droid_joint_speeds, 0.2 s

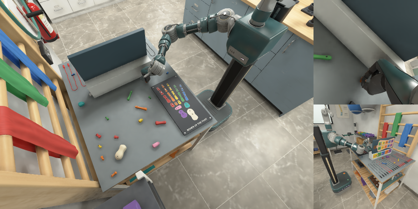R joints 60 45 -67 92 38 -112 120, 561 -294 829, 1 0 -100, 10 -100 0, 0, tips 15 38 123, 18 49 125, 7 44 68, -10 41 60, -22 40 55. Torso joints 638. Base. Camera 878 309 1692, -26 -41 -88, -82 58 -2

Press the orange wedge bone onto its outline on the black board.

[-0.03, 0.04, 0.01, 0.07, 0.01, -0.02, 0.03, 1.00, 0.000, 0.000, 0.000, 0.000, 0.000, 0.000, 0.000, 0.000, 0.000, 0.000, 0.000, 0.000, 0.000, 0.000, 0.000, 0.000, 0.000, 0.000, 0.00]
